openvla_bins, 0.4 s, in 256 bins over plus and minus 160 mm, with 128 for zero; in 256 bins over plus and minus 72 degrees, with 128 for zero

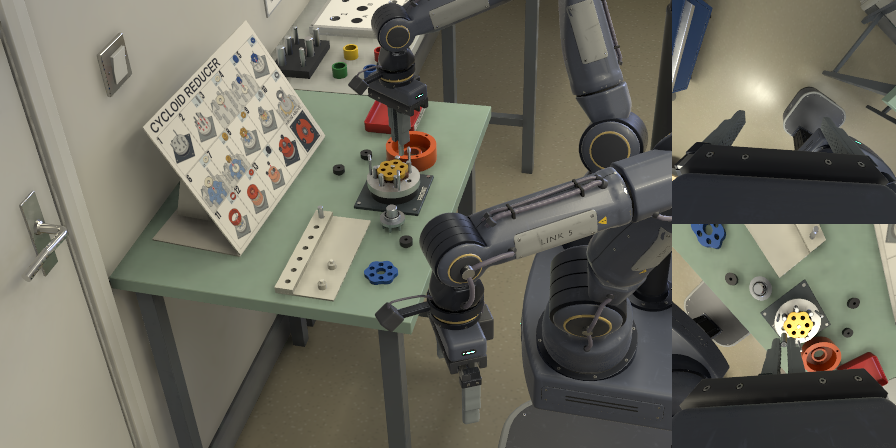R 121 -166 1901, 9 79 60, -66 -40 63, 9. L 159 206 1330, 9 79 61, -19 -59 79, 110. Base. Camera 1186, -9 -79 -61

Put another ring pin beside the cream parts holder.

68 154 100 128 128 128 0 128 128 128 128 128 128 255 128 128 128
